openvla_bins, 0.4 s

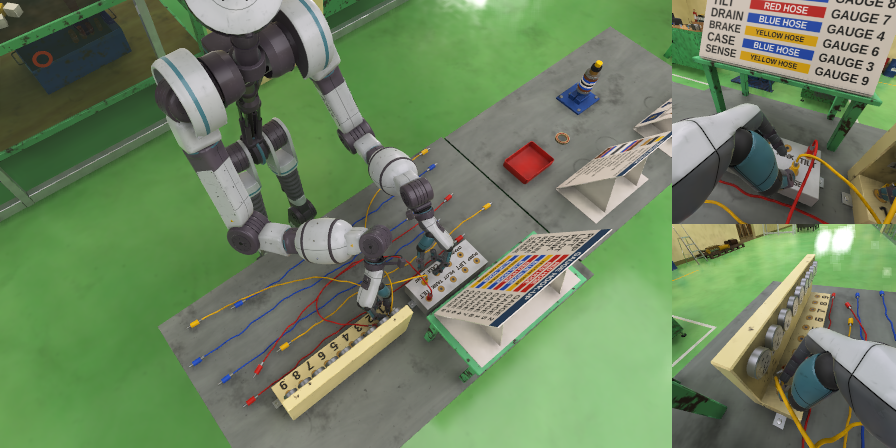R 157 277 1552, 50 62 61, -70 70 -14, 0, tips 17 49 152, 24 73 153, 9 55 81. L 302 141 1603, -24 87 44, -94 -32 12, 14, tips 21 -34 153, 23 -82 154, 9 -54 93. Base. Camera 1580, 0 -48 -88

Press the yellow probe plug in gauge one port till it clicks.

131 122 112 128 128 128 8 128 122 129 127 134 129 128 127 134 128 128 128 128 128 128 30 128 128 128 128 128 128 128 128 128 128 128 128
